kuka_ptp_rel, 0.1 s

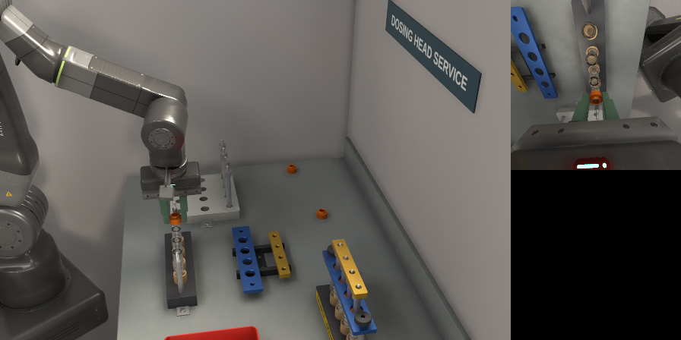R joints 39 11 104 12 66 -100, 298 -226 105, 10 15 -98, -83 56 0, 24. Torso joints 383. Camera -255 -1082 809, 58 64 -51, 73 -68 -2

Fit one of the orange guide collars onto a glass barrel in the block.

PTP_REL {A1 0.01, A2 -0.05, A3 0.05, A4 0.03, A5 -0.01, A6 -0.01}
GRIP(38.9)
